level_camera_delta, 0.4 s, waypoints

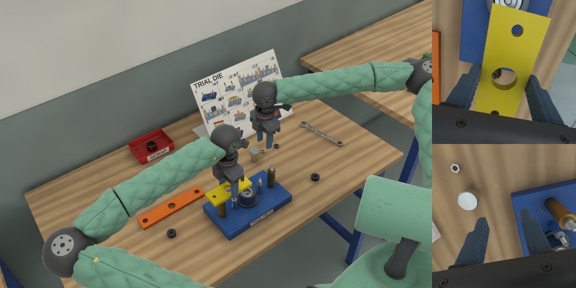R 111 986 1066, 0 100 0, 57 0 -82, 40. L -25 974 844, 0 100 0, 57 0 -82, 56. Base. Camera 1147, -4 68 73, 100 7 0

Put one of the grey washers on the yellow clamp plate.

R547546603501500500500 L560498557500500500490 B500500500
